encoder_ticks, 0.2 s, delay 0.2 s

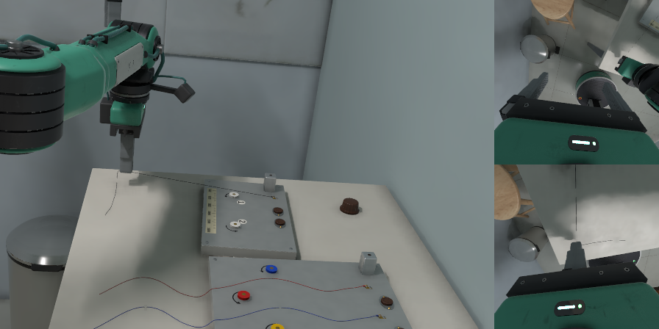R joints 87 -14 -93 56 89 -86 80, 606 204 39, 0 0 -100, -18 -98 0, 0. L joints 112 59 -98 96 -78 99 -143, 586 383 228, 0 0 -100, 0 -100 0, 110. Torso joints 537. Camera 516 -804 513, 26 87 -41, 97 -24 11
3037,1893,987,2680,3060,1067,2954,0,3319,2721,930,3138,1160,3176,419,110,537

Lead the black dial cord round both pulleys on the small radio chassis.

3035,1978,990,2806,3049,1070,2883,1,3319,2721,930,3138,1160,3176,419,110,537
